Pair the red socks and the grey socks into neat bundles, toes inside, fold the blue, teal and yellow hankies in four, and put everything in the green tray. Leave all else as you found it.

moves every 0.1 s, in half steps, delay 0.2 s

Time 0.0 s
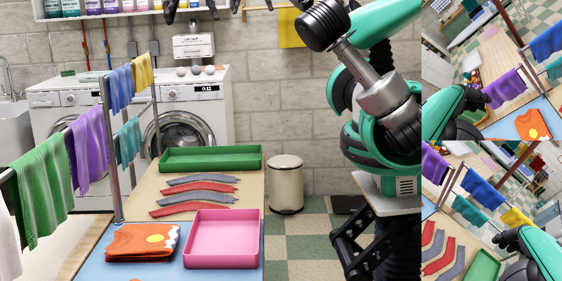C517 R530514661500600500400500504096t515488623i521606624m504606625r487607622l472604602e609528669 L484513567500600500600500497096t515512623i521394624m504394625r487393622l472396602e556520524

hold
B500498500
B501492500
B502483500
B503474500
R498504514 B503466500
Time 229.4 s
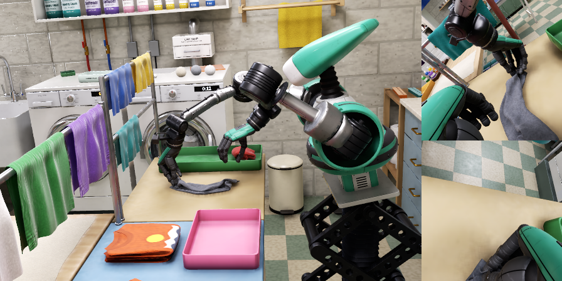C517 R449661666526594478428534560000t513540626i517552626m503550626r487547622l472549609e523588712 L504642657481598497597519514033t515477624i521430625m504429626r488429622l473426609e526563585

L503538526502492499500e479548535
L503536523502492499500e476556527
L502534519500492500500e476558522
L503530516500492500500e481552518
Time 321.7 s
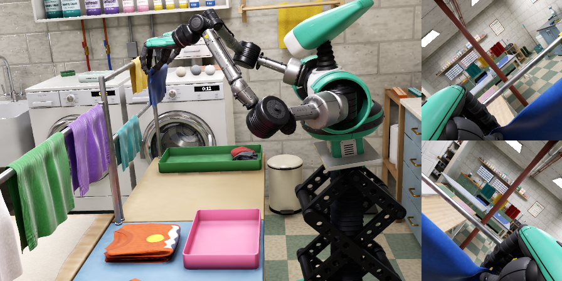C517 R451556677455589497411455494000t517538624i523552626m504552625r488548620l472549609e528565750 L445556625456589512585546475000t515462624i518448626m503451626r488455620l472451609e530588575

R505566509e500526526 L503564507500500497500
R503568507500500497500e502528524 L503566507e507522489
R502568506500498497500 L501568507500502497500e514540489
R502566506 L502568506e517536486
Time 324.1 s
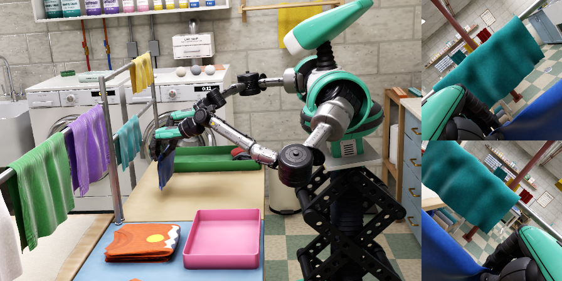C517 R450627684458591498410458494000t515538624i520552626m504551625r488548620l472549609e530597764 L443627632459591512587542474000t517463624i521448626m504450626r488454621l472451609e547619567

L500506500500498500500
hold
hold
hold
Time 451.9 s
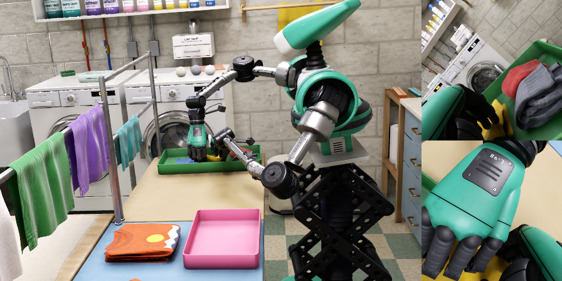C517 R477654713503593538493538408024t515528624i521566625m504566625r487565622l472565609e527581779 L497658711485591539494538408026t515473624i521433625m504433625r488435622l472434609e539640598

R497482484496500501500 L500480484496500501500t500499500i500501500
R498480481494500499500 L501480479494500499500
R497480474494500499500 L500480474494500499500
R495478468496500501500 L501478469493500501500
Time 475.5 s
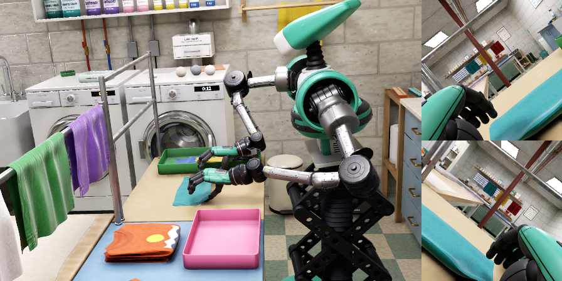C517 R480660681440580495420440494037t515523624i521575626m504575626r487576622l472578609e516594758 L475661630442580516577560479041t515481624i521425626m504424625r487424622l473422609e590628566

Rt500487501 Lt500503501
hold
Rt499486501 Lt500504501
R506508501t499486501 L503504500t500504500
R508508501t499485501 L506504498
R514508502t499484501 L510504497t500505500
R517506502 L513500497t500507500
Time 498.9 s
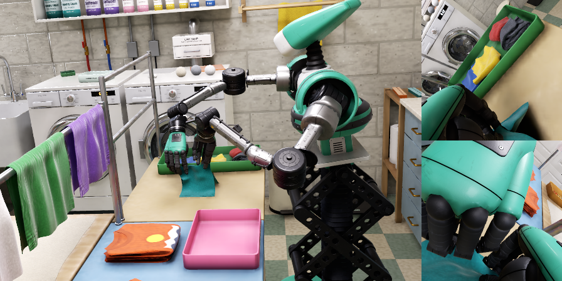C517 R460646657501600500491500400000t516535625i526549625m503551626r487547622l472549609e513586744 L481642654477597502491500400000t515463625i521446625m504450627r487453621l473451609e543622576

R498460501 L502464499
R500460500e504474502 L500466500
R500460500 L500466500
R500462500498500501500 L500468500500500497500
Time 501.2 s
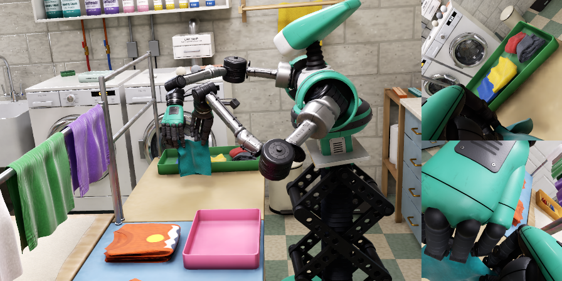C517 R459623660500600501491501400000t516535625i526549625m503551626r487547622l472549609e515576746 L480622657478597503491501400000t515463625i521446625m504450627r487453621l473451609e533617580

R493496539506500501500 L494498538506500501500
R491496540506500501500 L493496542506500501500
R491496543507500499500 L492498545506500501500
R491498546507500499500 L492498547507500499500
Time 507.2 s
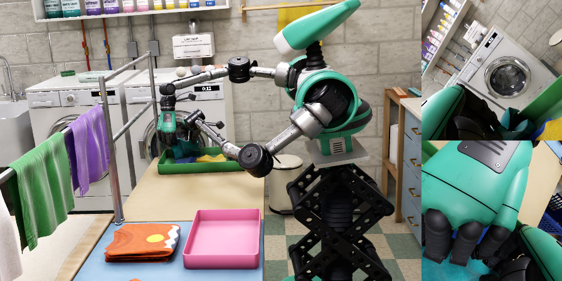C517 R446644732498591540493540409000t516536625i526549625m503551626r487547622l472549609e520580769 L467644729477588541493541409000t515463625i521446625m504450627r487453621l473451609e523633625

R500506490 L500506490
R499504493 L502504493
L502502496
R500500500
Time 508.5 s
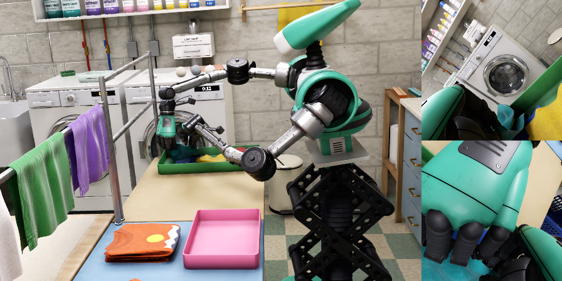C517 R446647726498591540493540409000t516536625i526549625m503551626r487547622l472549609e519581765 L466647723477588541493541409000t515463625i521446625m504450627r487453621l473451609e525635620

R499510480 L499510480
R498510478 L499512480
R498510478 L498512478
R499512480 L498512478e505500481
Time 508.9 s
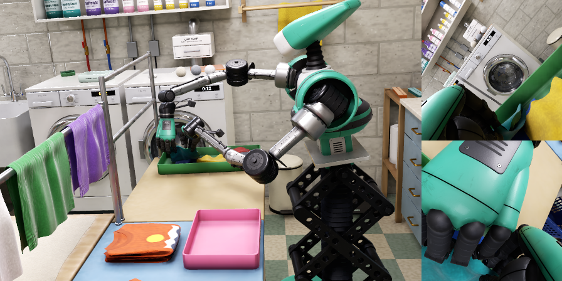C517 R445649722498591540493540409000t516536625i526549625m503551626r487547622l472549609e518582762 L466649719477588541493541409000t515463625i521446625m504450627r487453621l473451609e527636618

R498512481 L499512480
R499512483 L499512483
R499514483 L500516484
R499512486 L500514487
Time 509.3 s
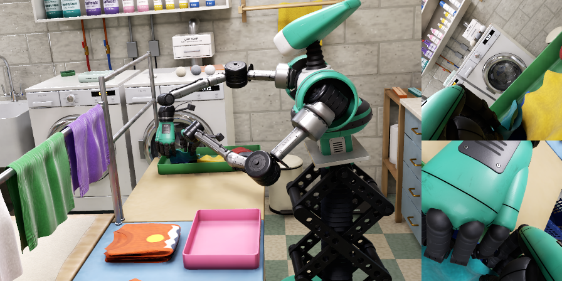C517 R445652717498592540493540409000t516536625i526549625m503551626r487547622l472549609e517584759 L466652715477588541493541409000t515463625i521446625m504450627r487453621l473451609e528636614

R500512487 L500514487
R501510489 L498510488
R501508492 L500510490
R501504494
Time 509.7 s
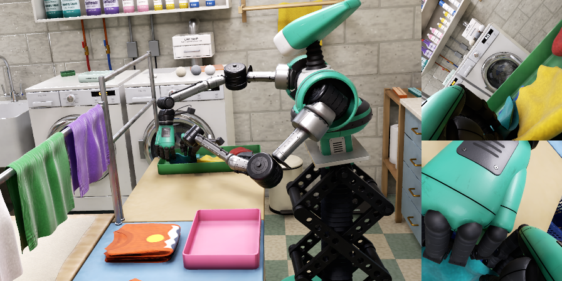C517 R445655715498591540493540409000t516536625i526549625m503551626r487547622l472549609e516585757 L466654712477588541493541409000t515463625i521446625m504450627r487453621l473451609e529637613

hold
hold
hold
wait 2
Rt502524490i494489495m501494496r500501500l500501500 Lt502476491i500509497m500507496r500499501l499499500
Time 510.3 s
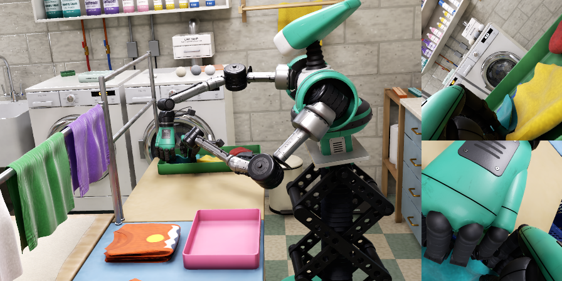C517 R445655714498592540493540409000t516536625i526549625m503551626r487547622l472549609e516586757 L466655712477588541493541409000t515463625i521446625m504450627r487453621l473451609e530638612

Rt500513495i495498498m501501498r500508500l499506500 Lt501488495i500501499m500499498r500492501l498494501
Rt500499498i498508500m500510499r500512500l499513501 Lt500504498i500492500m500488498r499482502l499487501
Rt500492499i499512499m500513500r500512500l500515500 Lt500511499i500488500m501485499r500486500l500483500
Rt501490500i499514499m500512500r501509499l501509500 Lt500514500i500488500m501486499r501492499
Rt500493501i499509500m500506500r500508500l501506499 Lt500508501i500494501m500493500r501495499l501493499
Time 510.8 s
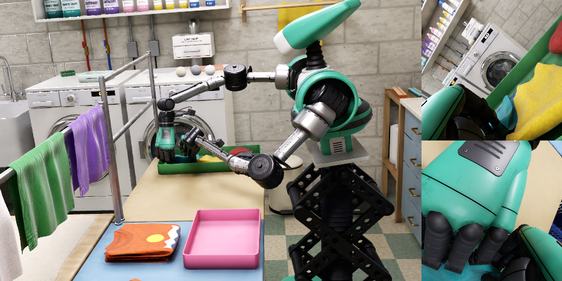C517 R445655714498592540493540409008t515535623i522556625m504560625r487558622l471561610e516586757 L466655712477588541493541409011t515465624i521439625m504440625r487438623l471438610e530638612

Rr500505500 Lm500498500
Rm500499500 Li500501500
R500498500 L500498500
R500496500t500501500i500499500 L500496500497500500500
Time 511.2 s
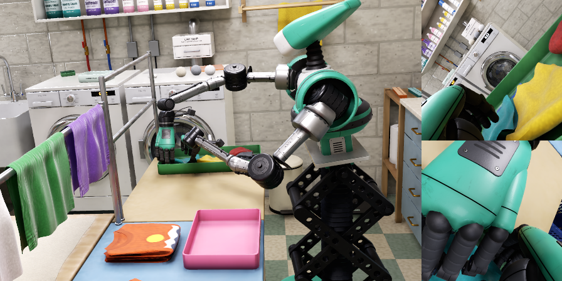C517 R445655714498592540493540409023t515528624i521566625m504566625r487565622l472567609e516586757 L466655712477588541493541409026t515474625i521433626m504433625r488433622l473431609e530638612

R500494500 L500494500
R500492497497500500500 L500492497
R501488494e499492498 L501488494498500501500
R499486493496500501500e499488498 L498484491496500501500
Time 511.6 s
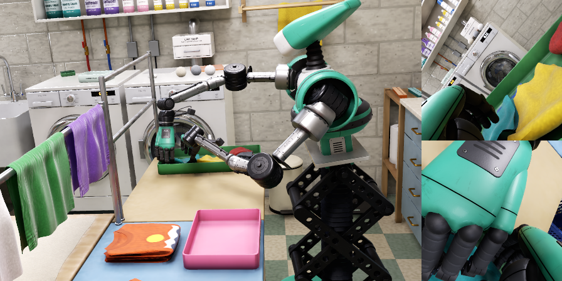C517 R445654714498592540493539408021t515529624i521565625m504565625r487565622l472567609e516585757 L466654712477589540493540408025t515473625i521434625m504433625r488433622l473431609e529637612

R500482487496500501500 L500482487493500501500
R499478483493500501500 L502480483493500501500
R500476477493500501500 L502478478493500501500
R497474471493500501500 L500474472493500501500
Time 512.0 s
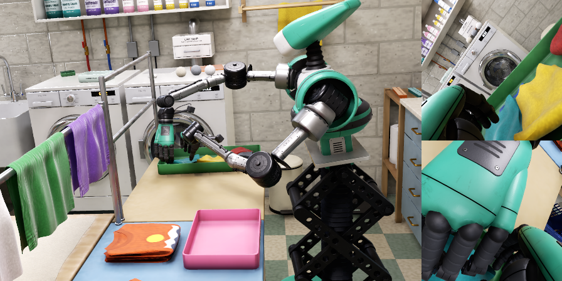C517 R445651712498593536493536407021t515529624i521565625m504565625r487565622l472567609e516583757 L466651709477590537493536407025t515473625i521434625m504433625r488433622l473431609e528635610

R498472463490500500500 L501470463490500500500
R498470456488500502500 L502470455488500502500
R497464451488500502500 L504466451487500500500
R496462447487500500500 L506464447487500500500
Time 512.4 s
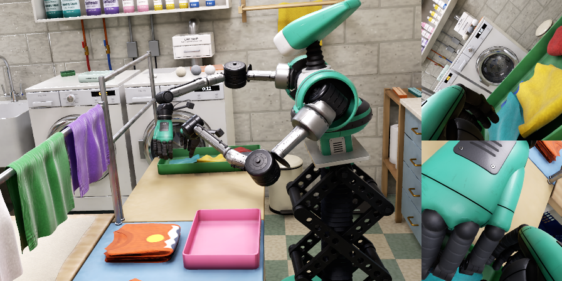C517 R444645704497595530493530405021t515529624i521565625m504565625r487565622l472567609e515583755 L466645702476592531493530405025t515473625i521434625m504433625r488433622l473431609e527632605

R497464446486500501500 L506464447486500501500
R498470453488500502500 L507468451487500500500
R500474462491500502500e497490484 L507474461490500500500
R499480473493500501500e499490486 L505480471493500501500
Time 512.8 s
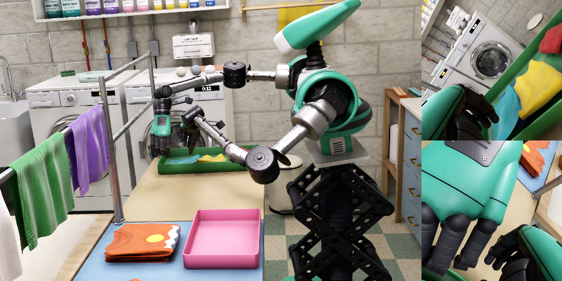C517 R444638693496598521493521403021t515529624i521565625m504565625r487565622l472567609e515582750 L467638690475594522493521402025t515473625i521434625m504433625r488433622l473431609e526627599

R499486483 L505488483
R499494493497500500500 L502494493497500500500
L502500499
hold
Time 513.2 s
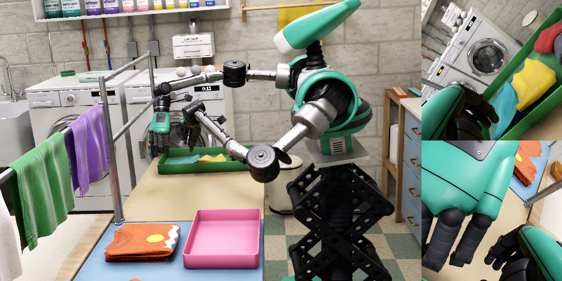C517 R444635689496598518493518402021t515529624i521565625m504565625r487565622l472567609e514581748 L468636686475595519493517402025t515473625i521434625m504433625r488433622l473431609e527625596

hold
hold
R501496514497500500500t500497500i500503500m500503500r500503500l500503500
R502492532496500501500t500492500i500508500m500508500r500508500l500508500
R505488545494500499500t500487500i500513500m500513500r500512500l500513500
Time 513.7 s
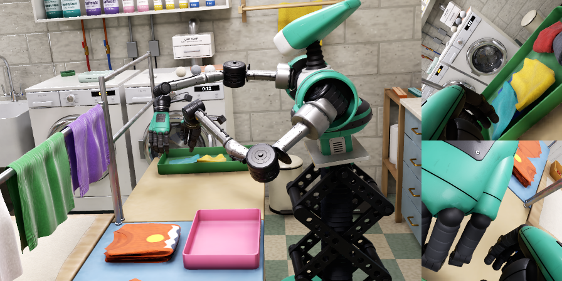C517 R443636689496598518493517402021t515529624i521565625m504565625r487565622l472567609e514581749 L468636686475595518493517402025t515473625i521434625m504433625r488433622l473431609e526625597

R506488549494502499500t500484500i500516500m500516500r500516500l501514500
R506488552493502498500t500482500i500517500m500517500r500516500l501513500
R507486553492502499500t500482500i500517500m500517500r500518500l501513498
R509486559492502499500t500482499i500517500m500517500r500515500l500512496e519494552
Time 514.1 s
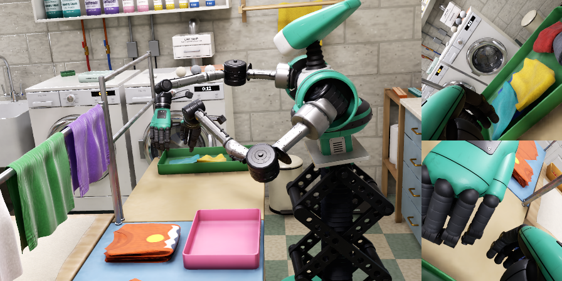C517 R444634698496599514492513401053t515513625i521581625m504581625r487581622l473583609e517581759 L468636686475595518493517402025t515473625i521434625m504433625r488433622l473431609e526625597

R512484562494504499500t500483498i500513500m500517500r500514500l499513495
R511482565494506499500r500509500l499511495
R514484566494506499500t500495499i500505499r500507500 L501498502
R517484569494508499500 L503500510
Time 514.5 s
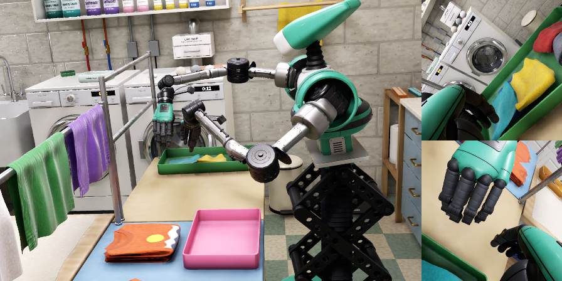C517 R446631710497600509490508401096t515490623i521603625m504604625r487602622l472600604e521580770 L468636686475595518493517402025t515473625i521434625m504433625r488433622l473431609e526625597

R520482573493510498500 L506500521497500500500
R523480576493514498500e541492557 L508502529496500498500
R527482576496518498500 L508502535494500499500
R532482575496520498500 L509504537494500499500
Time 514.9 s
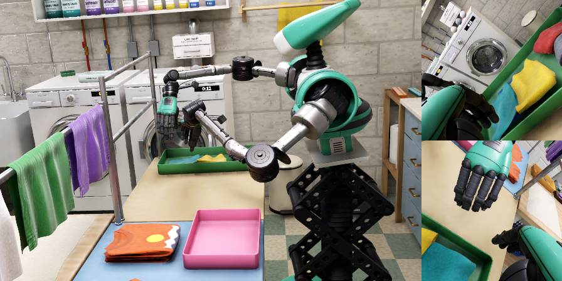C517 R449627725497600504484504401096t515488623i521605625m504607625r487607622l472604602e529580782 L469636689475595517493516402025t515473625i521434625m504433625r488433622l473431609e525625599

R534482575496522498500 L510506538494500499500
R536482571496524498500 L511508540
R538484567497524497500 L511512542496500498500
R540486560497524497500 L511514542494500499500
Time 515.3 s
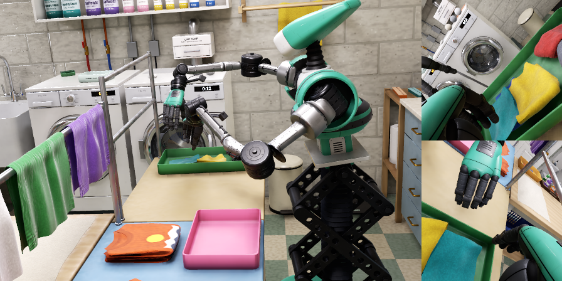C517 R456623740498600501469501405096t515488623i521605625m504607625r487607622l472604602e540579794 L470637696476596514493512401025t515473625i521434625m504433625r488433622l473431609e522624605

R542486556497524497500e563498540 L513516541494500499500
R544488552499524498500e563498537 L511516540496500501500
R549488548500524497500 L513518538494500499500
R553492544500526497500 L512520537
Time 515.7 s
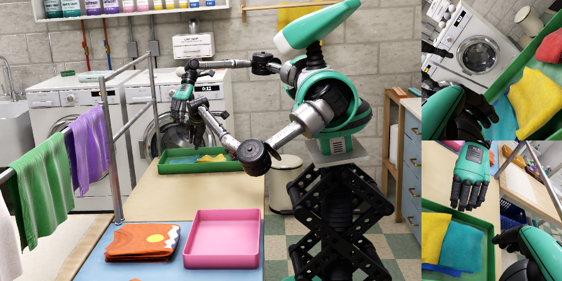C517 R464621753500600500453499412096t515488623i521605625m504607625r487607622l472604602e554580803 L472640705477597510493509401025t515473625i521434625m504433625r488433622l473431609e520624611

R554490541500526497500 L510520535496500498500
R556492537500526500500 L511524532496500498500
R558492533500524500500 L512524531496500501500
R558494531500524500500 L511528527496500501500
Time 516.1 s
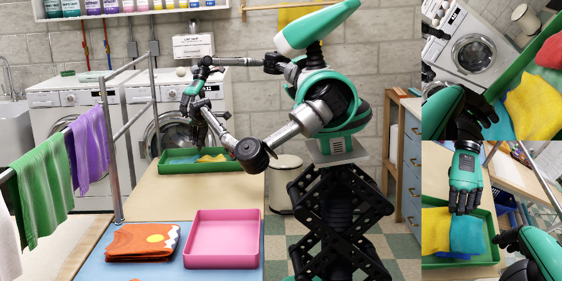C517 R475619762501600500437500422096t515488623i521605625m504607625r487607622l472604602e568583809 L475645713479597507493505400025t515473625i521434625m504433625r488433622l473431609e519625617

R555494527502524499500 L510530525
R552494523502524499500 L510532522497500500500
R549496520500522500500 L509532521497500500500
R547496516500518500500 L508530519497500500500
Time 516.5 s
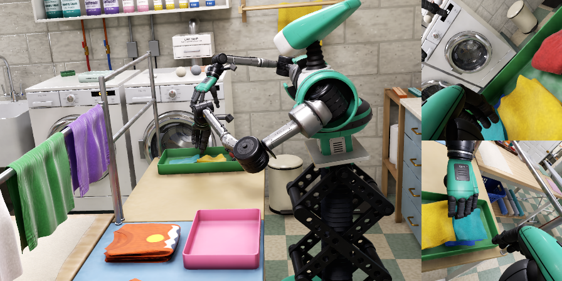C517 R488618769500600500423500436096t515488623i521605625m504607625r487607622l472604602e583588811 L477652719479598504493502400025t515473625i521434625m504433625r488433622l473431609e520626622

R540498514499516498500 L508528517
R525498508 L507528512497500500500
L505524509
R499500498502500499500 L502514506
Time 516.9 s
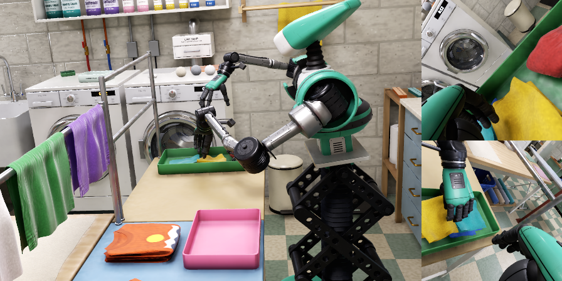C517 R496617772500600499416499445096t515488623i521605625m504607625r487607622l472604602e592591811 L478657722479598502493500400025t515473625i521434625m504433625r488433622l473431609e520628624

hold
hold
hold
L501500502
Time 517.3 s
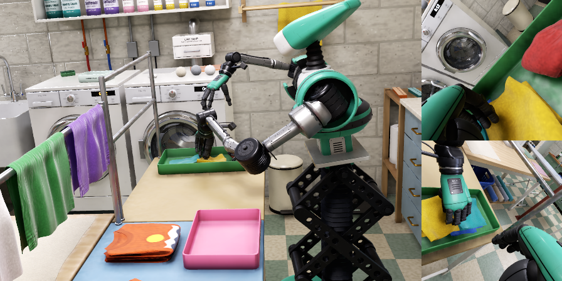C517 R496617772500600500416500446096t515488623i521605625m504607625r487607622l472604602e592591811 L479660723479598501493500400025t515473625i521434625m504433625r488433622l473431609e521629625

L500500503
L499500506
L499500506
L501500507
L501500507
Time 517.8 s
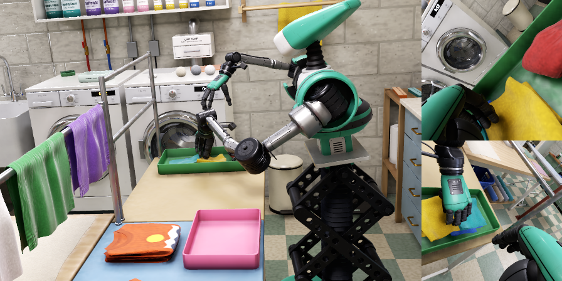C517 R496617772500600500416500446096t515488623i521605625m504607625r487607622l472604602e592591811 L479660724479598501493500400025t515473625i521434625m504433625r488433622l473431609e521629626

L501500507
L501500507
L501498507
L502498506
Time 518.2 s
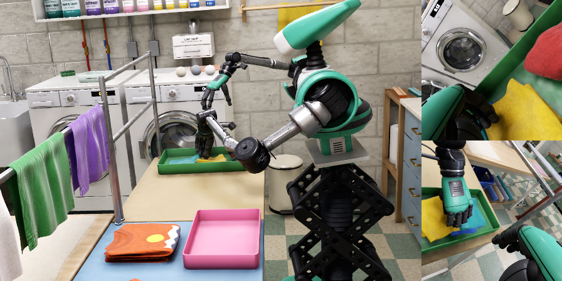C517 R496617772500600500416500446096t515488623i521605625m504607625r487607622l472604602e592591811 L479660725479598501493500400025t515473625i521434625m504433625r488433622l473431609e521628627

hold
hold
L500500500
hold
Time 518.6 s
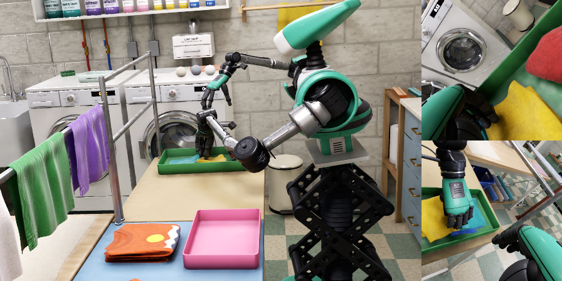C517 R496617772500600500416500446096t515488623i521605625m504607625r487607622l472604602e592591811 L479660726479598501493500400025t515473625i521434625m504433625r488433622l473431609e520628628

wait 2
L500502500
L500504500
L501504502
hold
L501500504
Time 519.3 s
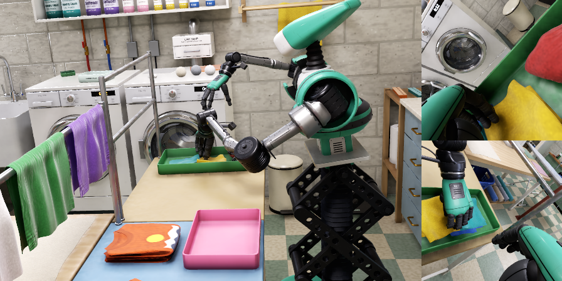C517 R496617772500600500416500446096t515488623i521605625m504607625r487607622l472604602e592591811 L479661726479598501493500400025t515473625i521434625m504433625r488433622l473431609e521629628

L499500506
L501500507
L501498507
L501498507
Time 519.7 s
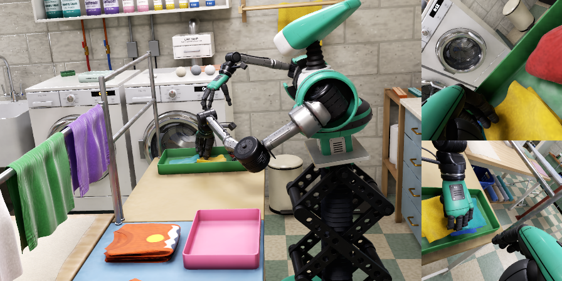C517 R496617772500600500416500446096t515488623i521605625m504607625r487607622l472604602e592591811 L479661727479598501493500400025t515473625i521434625m504433625r488433622l473431609e521628629

L499498506
L501500504
hold
hold
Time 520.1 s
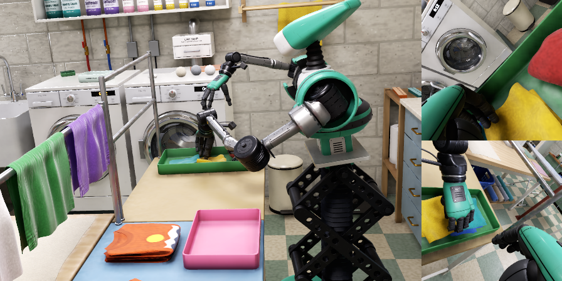C517 R496617772500600500416500446096t515488623i521605625m504607625r487607622l472604602e592591811 L479661729479598501493500400025t515473625i521434625m504433625r488433622l473431609e520628630

hold
L499494498
L500488497
L500484497
L500486497
